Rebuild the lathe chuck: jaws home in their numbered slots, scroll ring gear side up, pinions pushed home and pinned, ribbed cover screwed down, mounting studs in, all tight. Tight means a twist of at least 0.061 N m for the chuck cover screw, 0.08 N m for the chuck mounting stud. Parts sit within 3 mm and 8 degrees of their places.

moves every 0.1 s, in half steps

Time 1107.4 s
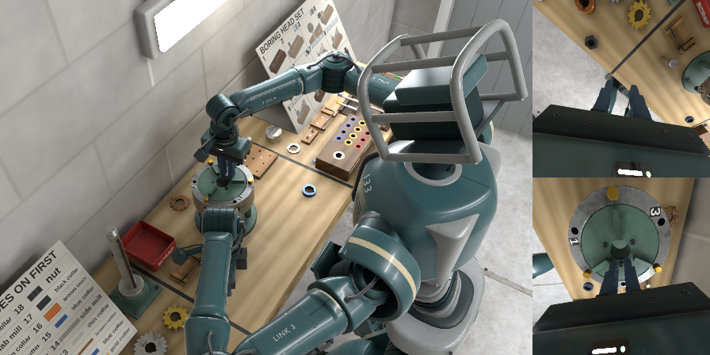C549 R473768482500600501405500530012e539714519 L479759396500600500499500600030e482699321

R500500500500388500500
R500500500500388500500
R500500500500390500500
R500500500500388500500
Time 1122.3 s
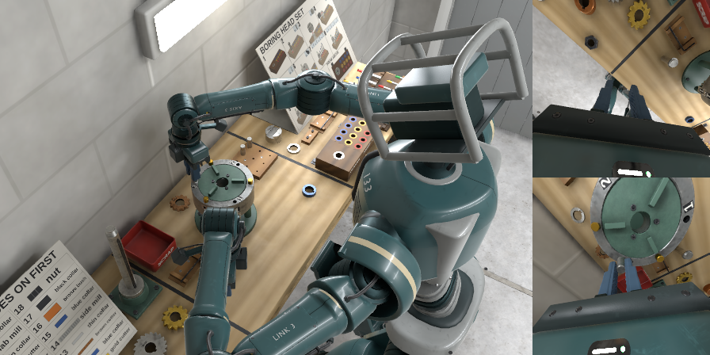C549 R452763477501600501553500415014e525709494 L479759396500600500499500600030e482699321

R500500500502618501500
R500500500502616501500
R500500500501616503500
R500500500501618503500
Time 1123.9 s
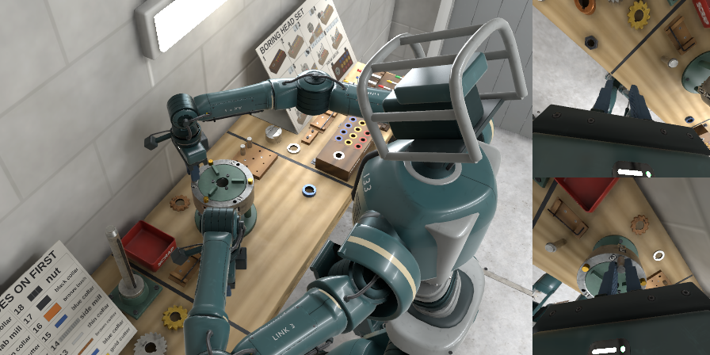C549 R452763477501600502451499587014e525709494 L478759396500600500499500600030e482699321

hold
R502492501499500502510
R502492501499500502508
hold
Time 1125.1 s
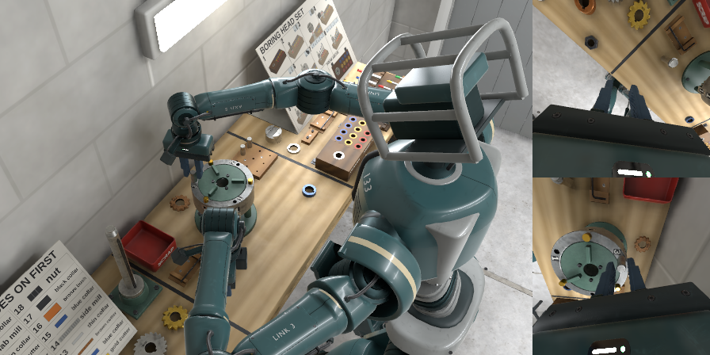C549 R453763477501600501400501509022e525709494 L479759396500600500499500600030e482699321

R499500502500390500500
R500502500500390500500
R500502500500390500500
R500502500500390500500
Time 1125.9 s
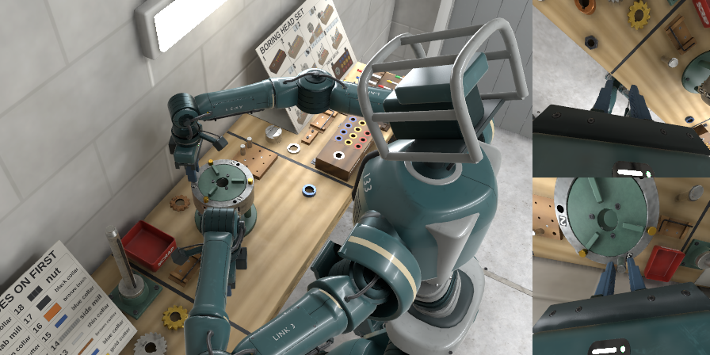C549 R453763477500600501500501400022e525709495 L479759396500600500499500600030e482699321

R500502500499390497500
R500500500499390497500
R500500500500390500500
R500500500500390500500
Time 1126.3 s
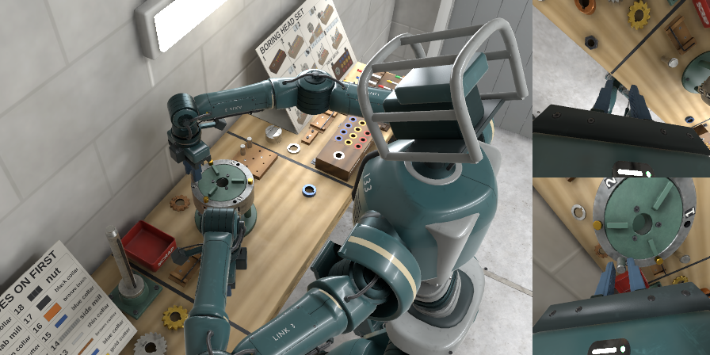C549 R453763477501600501574500433022e525709494 L479759396500600500499500600030e482699321

R500500500498388499500
R498500499498390499500
R500502500500390500500
R500502500500390500500
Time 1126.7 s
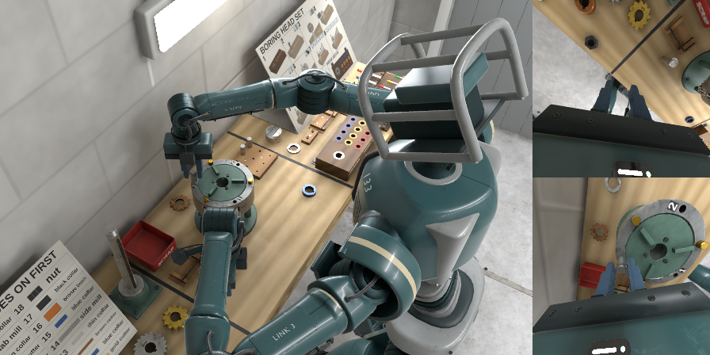C549 R453763477501600501599499510022e525709494 L479759396500600500499500600030e482699321

R500502500500390500500
R500502500500392500500
R500500500501390498500
R500500500499390497500
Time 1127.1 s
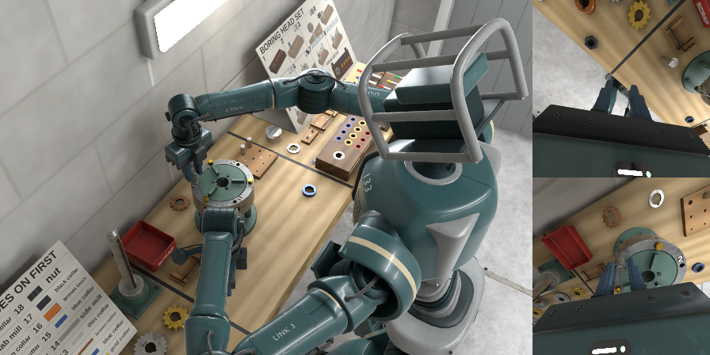C549 R453764477500600501567499574022e525709494 L479759396500600500499500600030e482699321

R500500500498390499500
R500502500500398500478
R500502500500438500500
R501500498500478500500
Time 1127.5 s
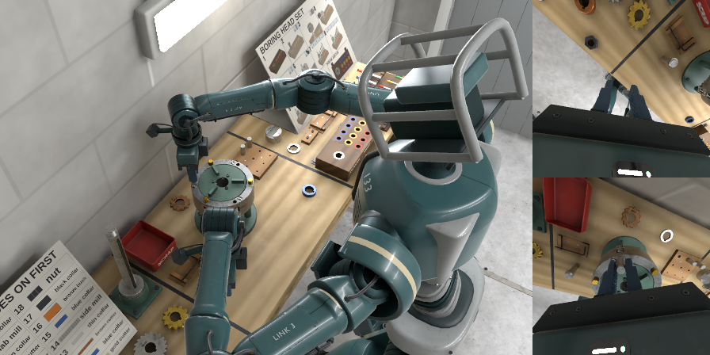C549 R453764477501600501495499600015e525709494 L479759396500600500499500600030e482699321

hold
R500500500500508500500
R500500500500550500500
R500500500500594500500
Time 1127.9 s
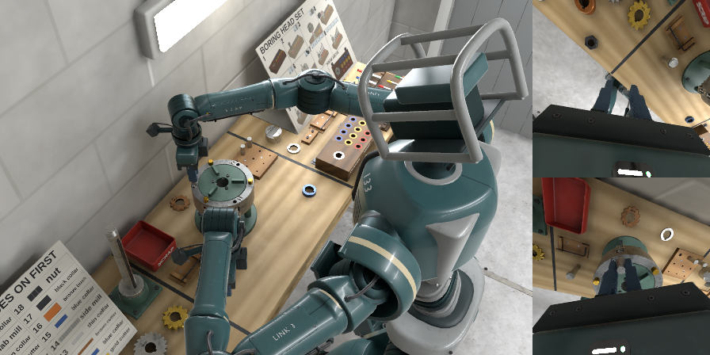C549 R453764477501600501509499600014e525709494 L479759396500600500499500600030e482699321

R500500500500614500500
R500500500500618500500
R500500500502620501500
R500500500502618501500
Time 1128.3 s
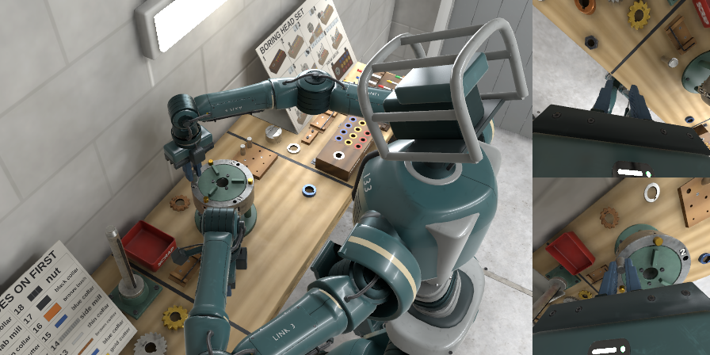C549 R453764477501600501576499565014e525709494 L479759396500600500499500600030e482699321

R500500500502618501500
R502500501502618501500
R502500501502618501500e501506504
R502500501500618500500
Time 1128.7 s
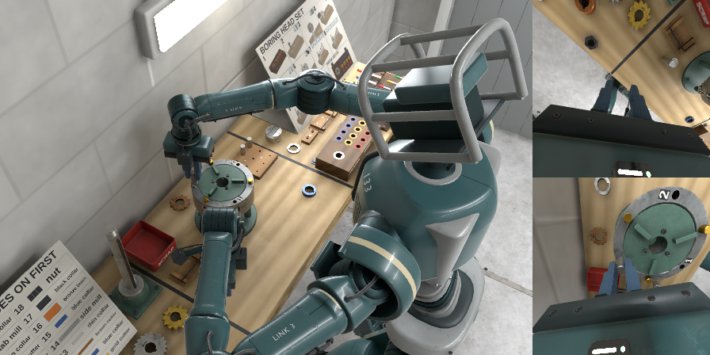C549 R452764477501600501596500471014e525709494 L479759396500600500499500600030e482699321

R502500501500618500500
R502500501502618501500
R502500501502618501500
R502500501500618500500
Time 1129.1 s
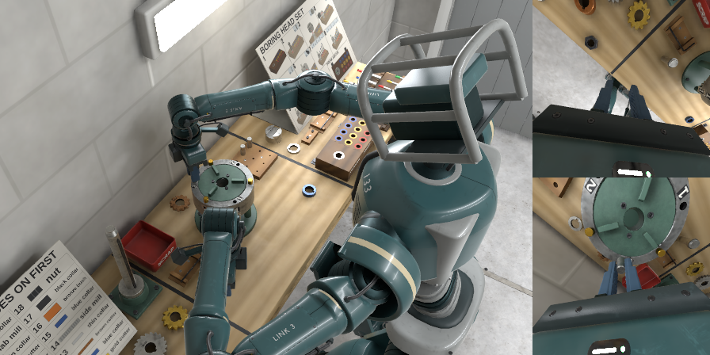C549 R452764477501600501537501407014e525710495 L478759396500600500499500600030e482699321

R502500501500620500500
R502500501502618501500
R502500501502616501500
R502500501500616500500
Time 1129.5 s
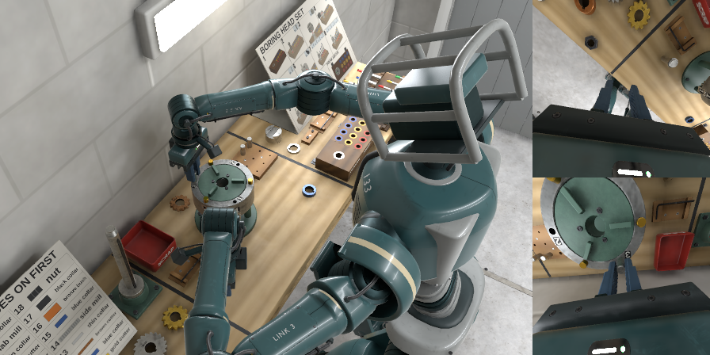C549 R452764477500600501460501408014e525710495 L479759396500600500499500600030e482699321

R502500501500618500500
R502500501502620501500
R502500501502620501500
R502500501500620500500
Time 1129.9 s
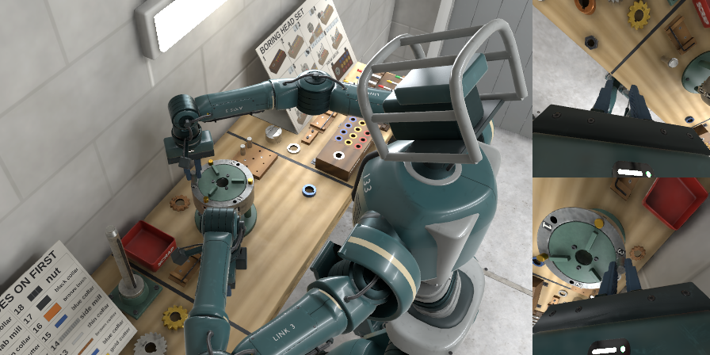C549 R452764477500600501404501473014e525710495 L479759396500600500499500600030e482699321

R502500501500618500500
R500500500500616500500
R500500500500618500500
R500500500500612500500
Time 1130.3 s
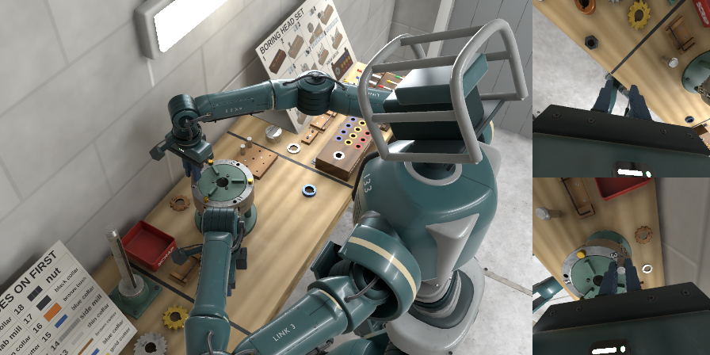C549 R452764477501600501419500558014e525710494 L479759396500600500499500600030e482699321

R500500500500570500500
hold
hold
hold
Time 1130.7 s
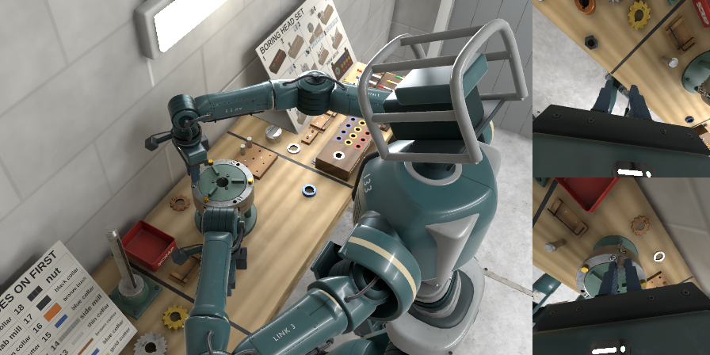C549 R453764477501600501450500587014e525710494 L479759396500600500499500600030e482699321

R500500500500500500510
R500500500500500500508
hold
hold
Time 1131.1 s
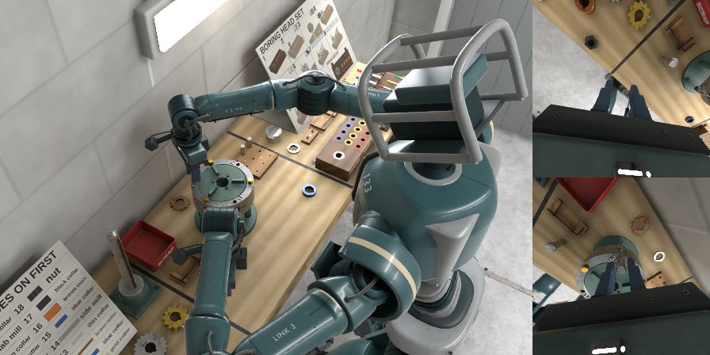C549 R453764477501600501450500587022e525710494 L479759396500600500499500600030e482699321

R500500500500474500500
R500500500500426500500
R500500500500392500500
R500500500500382500500
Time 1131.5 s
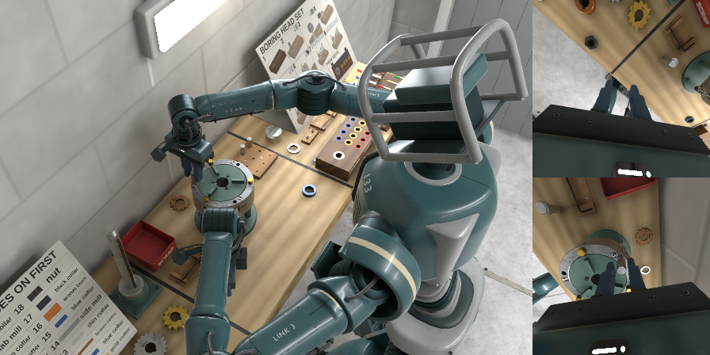C549 R453764477501600501410500543022e525710494 L479759396500600500499500600030e482699321

R500500500500382500500
R500500500500384500500
R500500500500382500500
R500500500500380500500
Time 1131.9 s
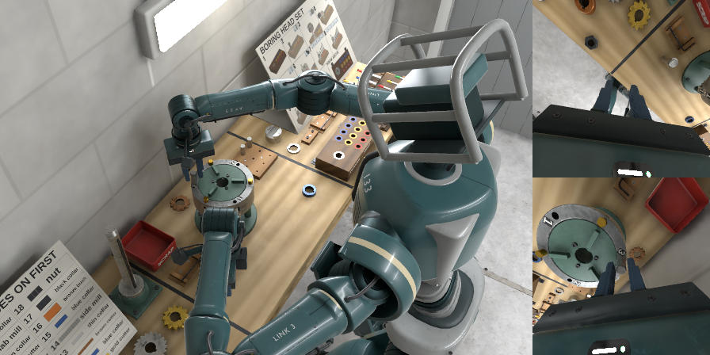C549 R453764477501600501405501468022e525710495 L479759396500600500499500600030e482699321

R500500500500380500500
R500500500500382500500
R499500502500382500500
R499500502501382498500
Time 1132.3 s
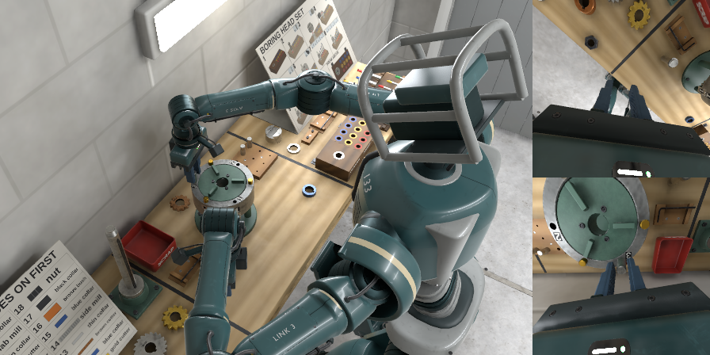C549 R453764477501600501478501402022e525710495 L479759396500600500499500600030e482699321

R500500500501384498500
R501500498498384499500
R500500500498382499500
R500500500500382500500
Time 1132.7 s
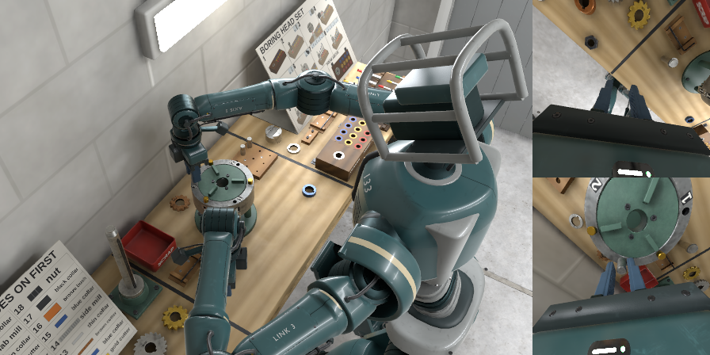C549 R453764477501600501562500422022e525709494 L479759396500600500499500600030e482699321

R501500498500382500500
R500500500498382499500
R499500502498382499500
R500500500500382500500
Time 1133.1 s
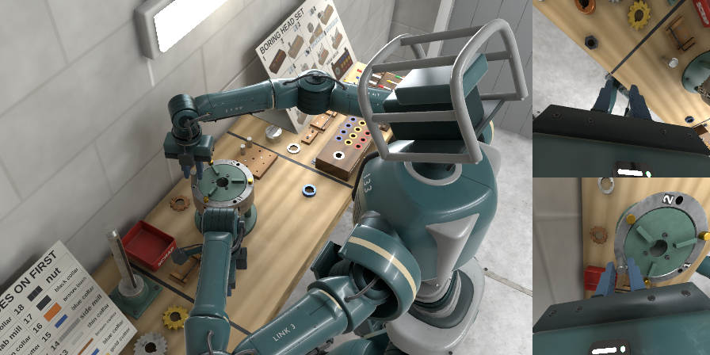C549 R453764477501600501600499500022e525709495 L479759396500600500499500600030e482699321

R500500500500382500500
R500500500501382498500
R500500500501382498500
R500500500500382500500
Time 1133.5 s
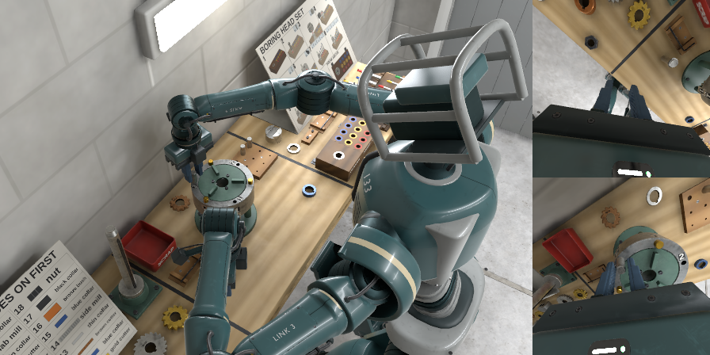C549 R453764477501600501562498578022e525709494 L479759396500600500499500600030e482699321

R500500500498384499500
R500500500498382499500
R501500498500408500478
R500500500500456500500
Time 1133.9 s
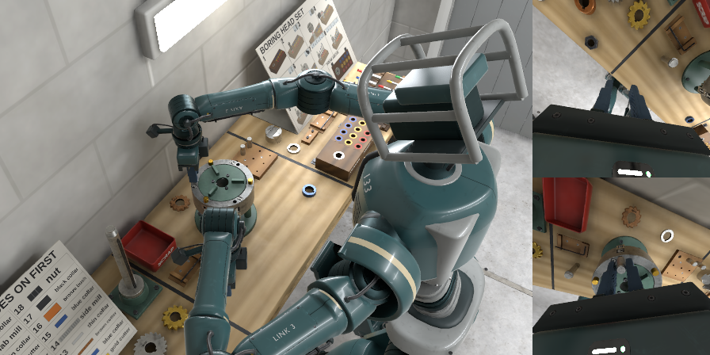C549 R453764477500600501494499600015e525709495 L479759396500600500499500600030e482699321

R499500502500490500500
hold
R500500500500528500500
R500500500500574500500
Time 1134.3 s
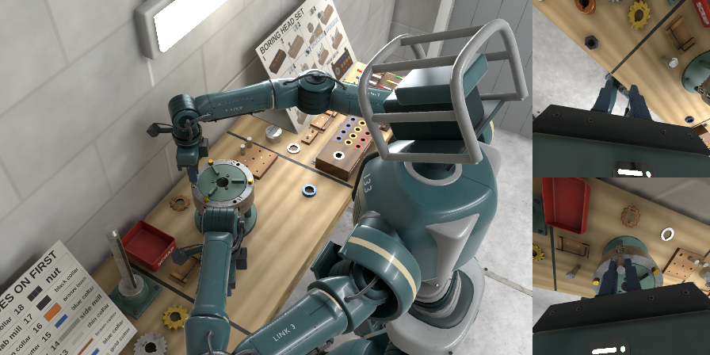C549 R453764477501600501508499600014e525709495 L479759396500600500499500600030e482699321

R500500500502608501500
R499500502502616501500
R499500502500618500500
R499500502500618500500
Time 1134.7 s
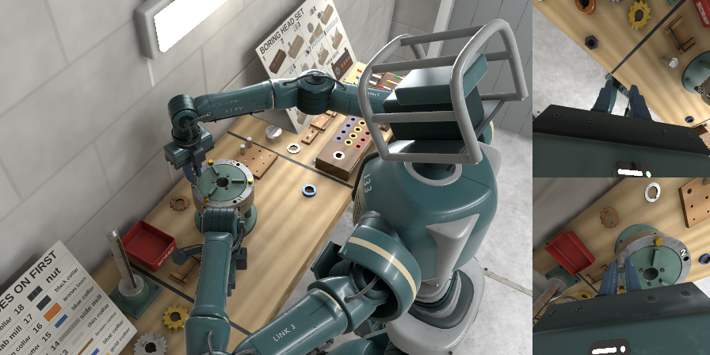C549 R453764477501600501582499557014e525709494 L479759396500600500499500600030e482699321

R499500502502618501500
R499500502502618501500
R501500503502620501500
R501500503502618501500
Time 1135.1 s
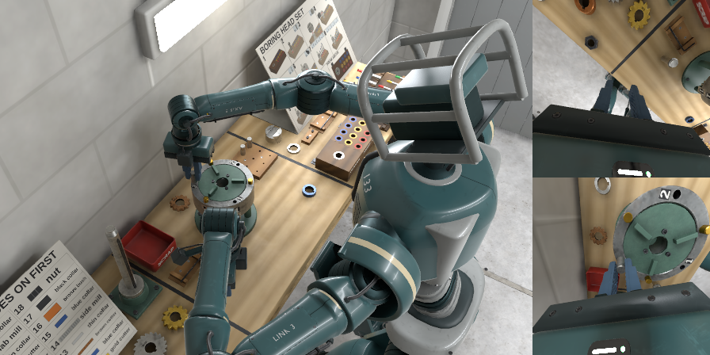C549 R452764477501600501596500472014e525709495 L479759396500600500499500600030e482699321

R501500503502618501500
R501500503502618501500
R501500503502618501500e501508498 Le501500498
R501500503503618499500
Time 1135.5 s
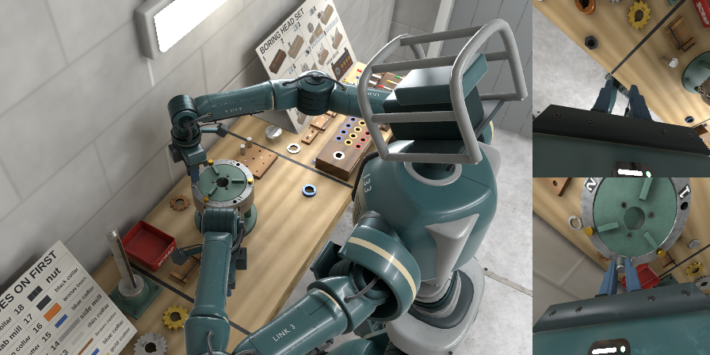C549 R452764477500600501538501407014e525710495 L479759396500600500499500600030e482699321

R502500501500620500500
R502500501502618501500
R502500501503618499500
R502500501500618500500
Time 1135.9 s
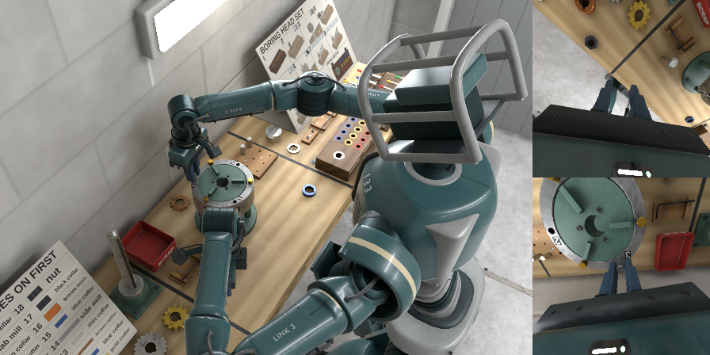C549 R452764477500600501451501413014e525710494 L479759396500600500499500600030e482699322

R502500501500616500500
R502500501501618498500
R502500501500618500500
R503500499502618501500
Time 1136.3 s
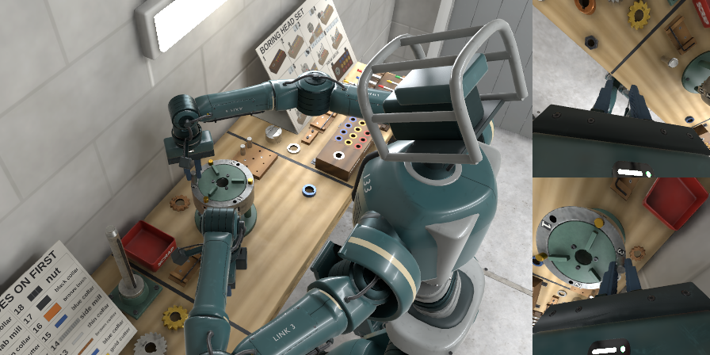C549 R452764477500600501401500484014e525710495 L479759396500600500499500600030e482699322

R503500499501618498500
R500500500500616500500
R500500500500618500500
R500500500500618500500
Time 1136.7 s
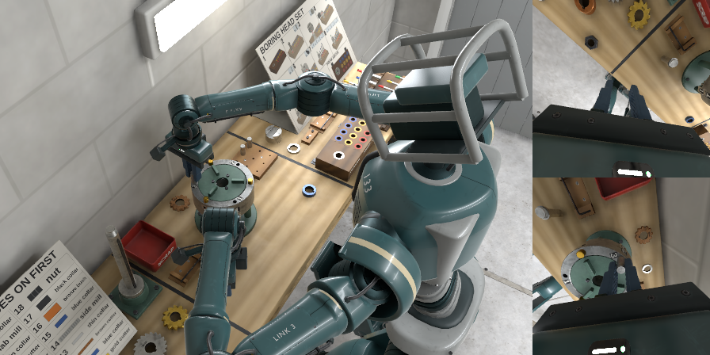C549 R453764477501600501418500558014e525711495 L479759396500600500499500600030e482699322

R500500500502592501500
R500500500500544500500
R500500500500510500500
hold
